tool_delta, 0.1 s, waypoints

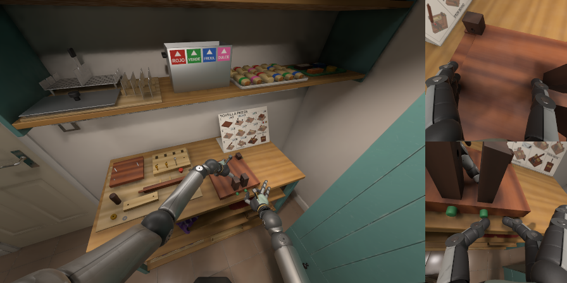R 225 760 428, -10 50 86, 89 -35 30, 22, tips 0 -20 144, 23 101 130, 0 19 146, -23 101 131. L 110 735 563, 50 74 45, 59 9 -80, 126, tips 0 76 145, 23 -74 146, 0 -74 147, -23 -75 146. Base. Head 0 41. Camera 798, 0 65 76, 100 0 0

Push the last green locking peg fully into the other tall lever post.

R500500504499501501506t500495502i500501499m500499500r500502498 L487503513501498501490t500488504i500500500m500500500r500514504 B500500500 E499500
